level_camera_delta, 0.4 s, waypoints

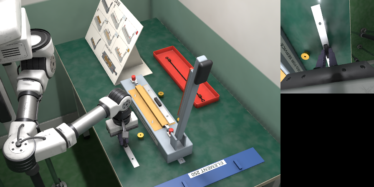R -98 1036 834, 0 100 0, -91 0 -42, 11. Base. Camera 1055, -2 69 73, 100 3 0

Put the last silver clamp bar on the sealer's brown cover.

R500477500500500500496
